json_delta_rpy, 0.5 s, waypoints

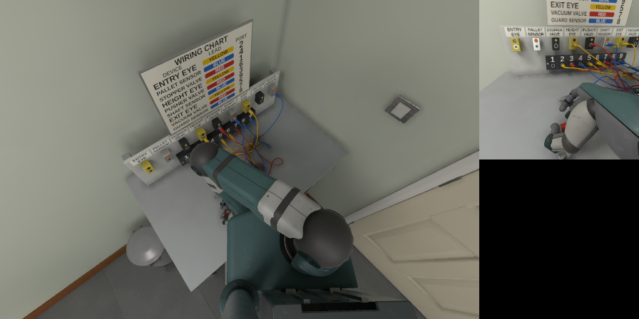R 226 249 25, -6 68 -73, 99 15 6, 17, tips 17 24 107, 17 70 108, 7 43 74. Camera 4 172 941, 47 -1 -88, -2 -100 0

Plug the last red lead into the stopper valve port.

{"arm": {"position": {"x": -2.2, "y": 0.6, "z": -13.9}, "rotation": {"roll": 0.6, "pitch": 0.6, "yaw": 0.0}, "thumb": {"thumb_x": -0.7, "thumb_y": 0.1, "thumb_z": 0.7}, "index": {"index_x": -0.3, "index_y": 0.4, "index_z": -0.1}, "middle": {"middle_x": 0.0, "middle_y": 0.0, "middle_z": 0.1}}}
